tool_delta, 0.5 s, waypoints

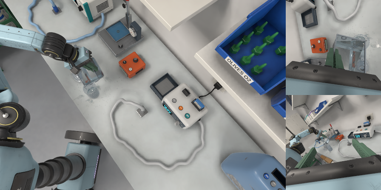R -79 602 -237, 10 7 99, 95 29 -11, 110. L -200 730 354, 49 87 -1, -85 47 -25, 3. Camera 939, 3 95 30, 100 -4 0

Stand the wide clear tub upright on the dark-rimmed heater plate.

R500500500 L486494509490514491497
